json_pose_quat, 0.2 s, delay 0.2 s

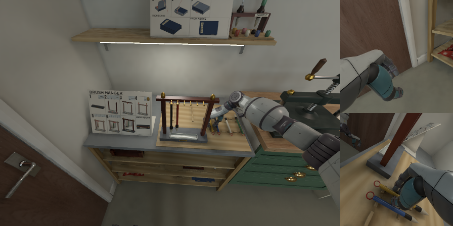R 726 -320 835, 3 0 -100, 9 100 0, 17, tips 21 39 153, 30 77 155, 6 77 154. L 215 324 365, 25 1 -97, -25 -97 -7, 40, tips 21 -27 153, 30 -88 154, 6 -88 155. Base. Camera 131 -2 1537, 72 -2 -70, -3 -100 0
{"right": {"position": [0.726, -0.320, 0.835], "rotation": [0.013, 0.043, 0.999, -0.001], "gripper": 0.017, "thumb": [0.021, 0.039, 0.153], "index": [0.030, 0.077, 0.155], "middle": [0.006, 0.077, 0.154]}, "left": {"position": [0.215, 0.324, 0.365], "rotation": [0.020, -0.984, 0.128, -0.126], "gripper": 0.040, "thumb": [0.021, -0.027, 0.153], "index": [0.030, -0.088, 0.154], "middle": [0.006, -0.088, 0.155]}, "base": [0.000, 0.000, 0.000]}

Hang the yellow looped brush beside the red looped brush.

{"right": {"position": [0.726, -0.320, 0.833], "rotation": [0.014, 0.044, 0.999, -0.002], "gripper": 0.009, "thumb": [0.021, 0.044, 0.153], "index": [0.030, 0.071, 0.155], "middle": [0.006, 0.072, 0.154]}, "left": {"thumb": [0.022, -0.027, 0.153], "index": [0.030, -0.088, 0.155], "middle": [0.006, -0.088, 0.154]}}
